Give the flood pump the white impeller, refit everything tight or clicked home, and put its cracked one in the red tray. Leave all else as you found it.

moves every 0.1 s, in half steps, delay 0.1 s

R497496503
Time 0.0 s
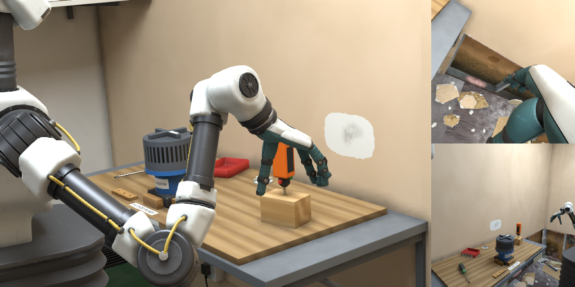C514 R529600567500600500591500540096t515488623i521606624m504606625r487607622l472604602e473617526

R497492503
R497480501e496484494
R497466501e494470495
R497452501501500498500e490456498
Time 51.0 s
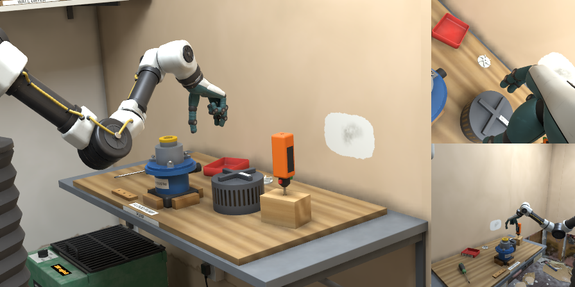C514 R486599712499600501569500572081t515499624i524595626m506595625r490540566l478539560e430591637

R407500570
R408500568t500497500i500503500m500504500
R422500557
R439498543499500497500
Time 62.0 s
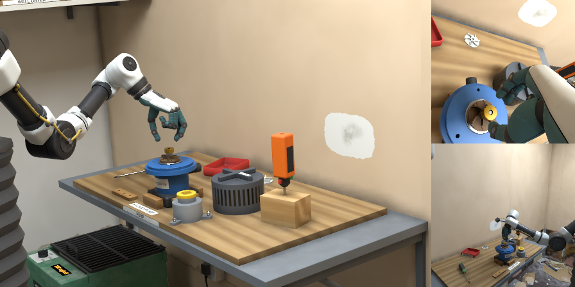C514 R460610731500600500600500502034t515522624i524571625m506571625r490540566l479539559e394593670

Rt500499500i500502500m500502500r500500501l500500501
R498508499t500501500i500499500m500499500r500500501l500500501
R498530499t500506499i500497500m500497500r500500499l500500499
R496542498t500503500i500499500m500499500r500500499l500500499
R496538498t501511498i499495499m500496499r500500497l500500498
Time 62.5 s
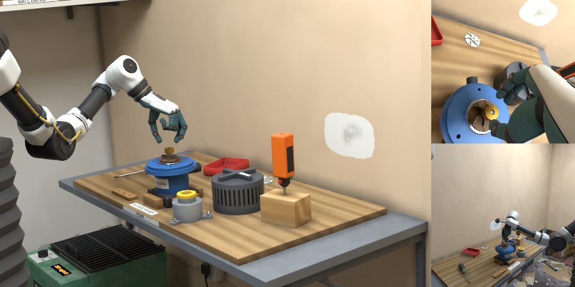C514 R460614731500600500600500502028t515526623i524569625m506569625r490540566l478539559e393594668

R497522501t500501501i500497501m500496501r500500501l501500501
Rm500497501
Rt499495501i501497501m500497501
Ri500494500m500495500
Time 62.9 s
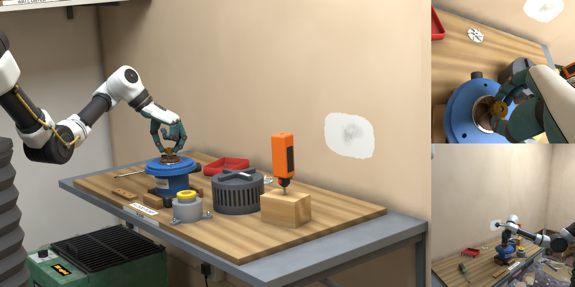C514 R460618732500600500600500502023t515528624i523566626m506566625r490540566l479539559e393595667

R497496497500476500500i500493499m500495500
R497496497500436500500t500501500i500498499m500499499
R495498498502402501500t501510498i499495498m500496498r500500499l500500499
R495496498502388501500t502520494i498490496m500492496r500500497l500500497
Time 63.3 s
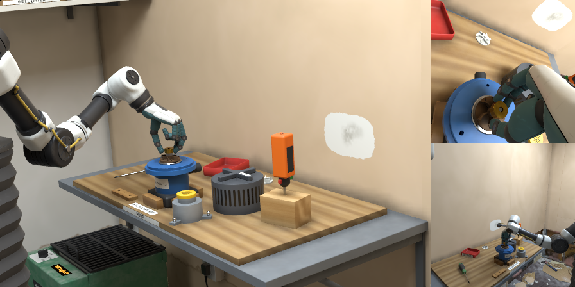C514 R460619731500600499598501520023t515525624i524563626m506563625r490540566l479539560e394597664

R496494498503386499500t503527491i497485495m499488495
R496494500503386499500t502524491m499487494r500500497l501500497
R496494500502386501500i497484495r500500497l501501497
R496494498500386500500r500500497
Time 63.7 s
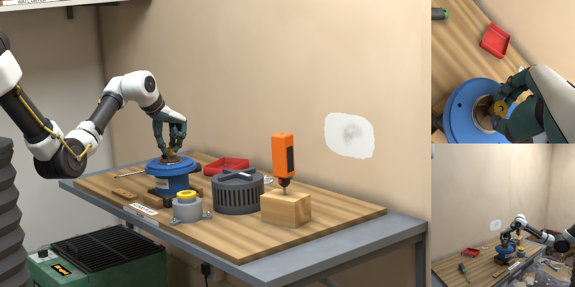C514 R460619731500600500548500588016t515531623i524562625m505562624r490540563l479539556e408600650

R496494498500386500500r500500497l500500498
R496494498502386501500r500500497l500500498
R496494498501388503500
R496494498501390503500r500501497l500501498
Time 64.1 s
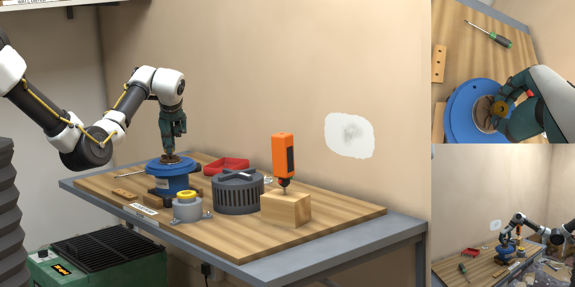C514 R460619731501600500481501598016t515531623i523562626m505561624r490540560l479540554e420594649

R496494498502398501500
R496494498500418500500
R496494498500432500500r499501499l500501499
R496494498500440500500
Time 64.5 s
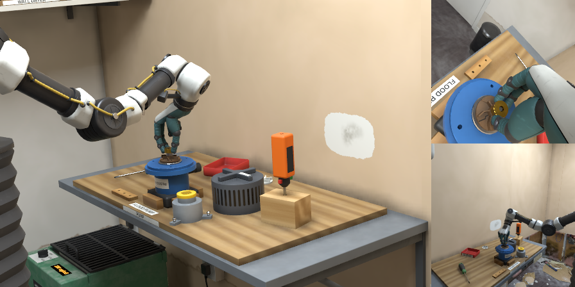C514 R460619732500600500420500560016t515531623i523562626m505561624r491541557l479541552e427575665

R497494497501456498500
R497494497501478498500i498485494r500502499
hold
hold
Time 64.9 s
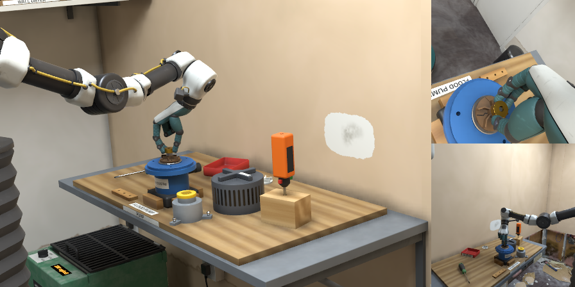C514 R460619732500600500407500538016t515531623i524562626m505561624r490542556l478542551e427567671

Rt502521493i498487495m500490496
R496494498500506500500t501510497i499494498m500495498
R496494498500526500500t500499500i500501500m500501500
R496494498500546500500t500497500i499503500m500503500
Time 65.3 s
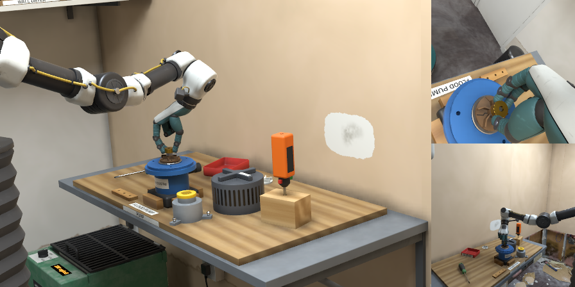C514 R460619732500600500408500538016t514531623i525562625m505561625r490543556l478542551e427567671

R495496496501558498500t500496500i499504500m500505500
R495496498500566500500t501494500i499508500m500506500r500498503l500499502
R496498498500584500500t501496501m501505501r500499503l500498505
R496498500500602500500i500504500r500498506l500499504
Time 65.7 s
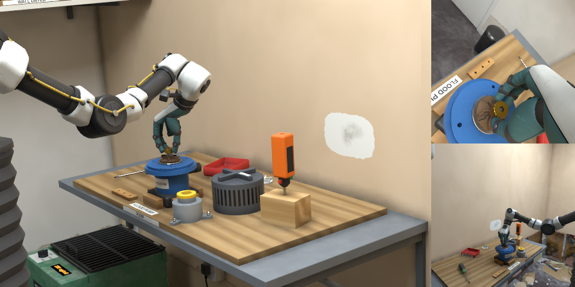C514 R460618731500600500427500569025t514526623i524567626m505566625r490543556l478541551e426581660

R494498499500614500500r500499504
R494496499500618500500i500499500m501501500l500500502
R496496500500620500500r500500502
R497496501500620500500r500500502
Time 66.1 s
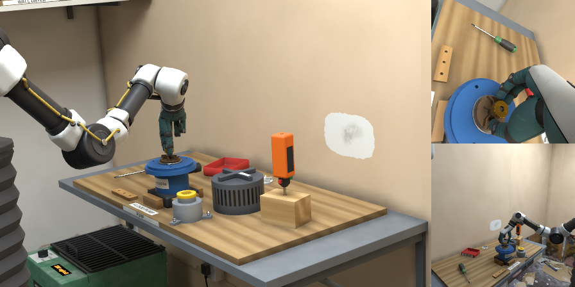C514 R460618731500600500504500600031t515524624i524571626m506570626r490541562l478540556e414598648

R497496503500620500500r500500502l501500502
R497498501498620499500r500500502
R496498500498620499500r500500502
R496496500496620498500l500500501
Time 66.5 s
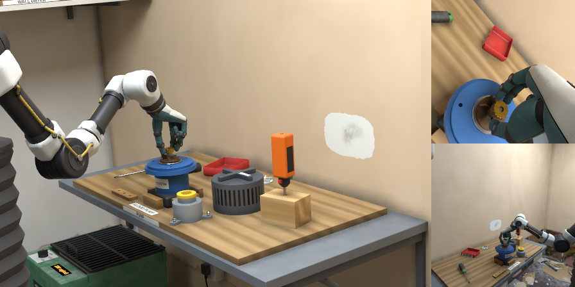C514 R460618731499600501576500565031t515524624i524570626m507570625r490541565l479540558e397601657

R497496503496618498500
R497496503496618498500t500505500i500494500m500495500l500499501
R497498501498620499500
R497496501498614499500t500505500i500494500m500495500
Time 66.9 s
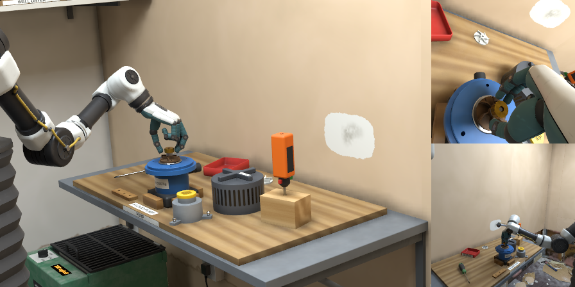C514 R460618732499600501600501499029t515525624i524569626m507569625r490541565l478540559e393595668

R498494499498576499500t500504500i500494500m500494500
R496494498498522499500t500504500i500494500m500499500
R495496498500458500500t500499500
R495496498500412500500t500505499i499497499m499496498
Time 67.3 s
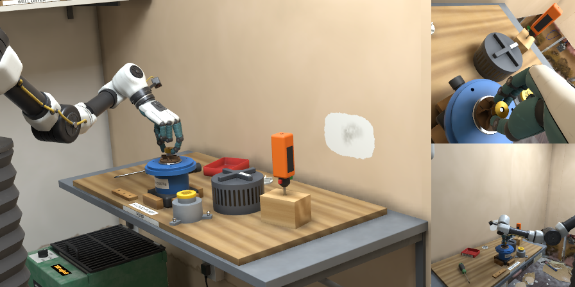C514 R460618732500600500588500452019t515529625i524562626m507565626r490541566l478539560e395587676

R495496496500386500500t501510497i499495498m499493497r500500497l501501498
R495496496500380500500t501515496i499493497m500492497
R497496497500378500500i499491497r500500497l501501497
R496496498500378500500t499514496i498490497m500492498r500500497
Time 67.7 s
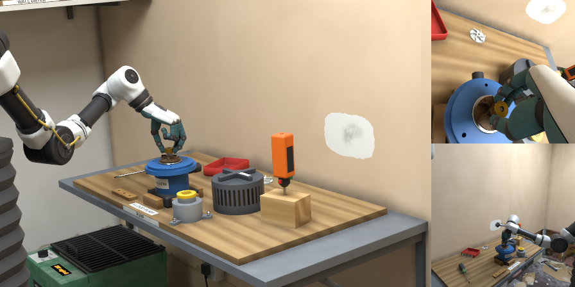C514 R460618732499600500599501514017t517531624i524562626m506564625r490541563l479540558e393597665

R498496499503378499500l500500498
R498496499503378499500r500500497l500500498
R497496497502380501500
R499496497502380501500r500501497l500501498
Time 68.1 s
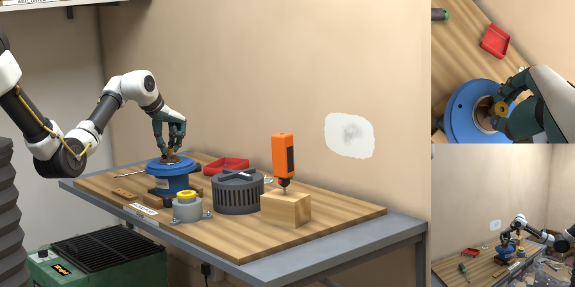C514 R460618732500600500547500588016t516531624i524562626m506563626r490541560l479540555e408600650

R498496499502378501500
R498496499502378501500t499514496r500501497l500501498
R498496499502380501500
R498494499502386501500i499492497r499501498l500501498
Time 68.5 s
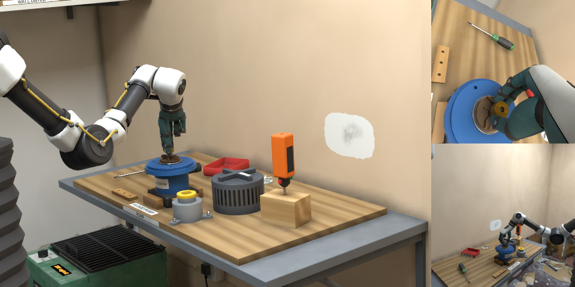C514 R460618731500600500468501595016t516531624i524561626m506563626r490542557l478541553e423590652

R498494499501402503500
R500496500501422503500
R498494499500434500500
R498494499501442498500t498511497i499494498m500495498r500501500
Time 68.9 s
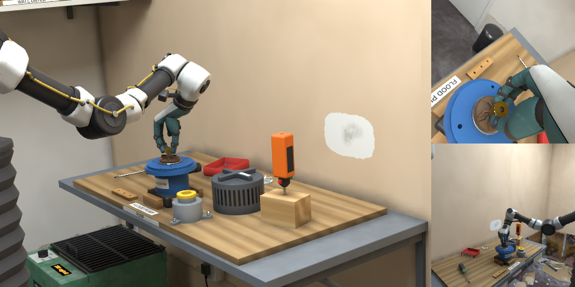C514 R460618731500600500418500558016t516531624i524561626m506563626r490542556l478542551e427575666

R498494499500462500500t499503499i500498499m500498499r500501500
R498494499500488500500t500499500i500501500m500501500r500499500
R498496499500520500500t500497500i500503500m500503500r500499500
R496496498500544500500t500495500i499505500m500505500
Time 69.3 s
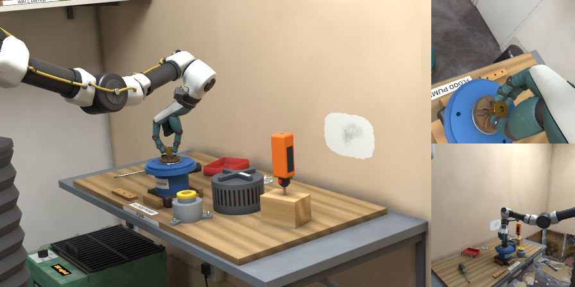C514 R460618732500600500409500540019t517529625i525563626m507564626r490542556l478542551e427570670

R497496497500558500500t499493500i499508500m500507500r500499504l501498502
R495496498500566500500t499495500m500504500l500499503
R495496498500584500500t499498500i500503500r500499507l501498505
R495496498500600500500l500499503
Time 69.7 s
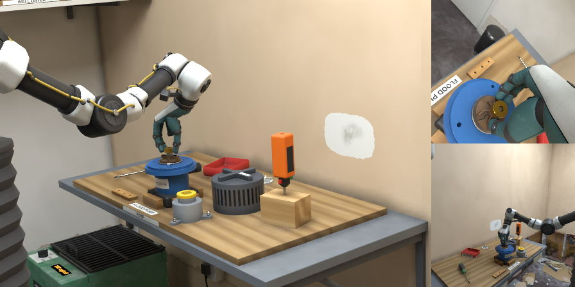C514 R460618731500600500428500569032t516523625i524570626m507570626r490541559l478541553e426581660

R494496499500612500500r500500504
R495496502501618498500r500500502l500500502
R495496502501618498500r500500502
R497498501500620500500r500500502
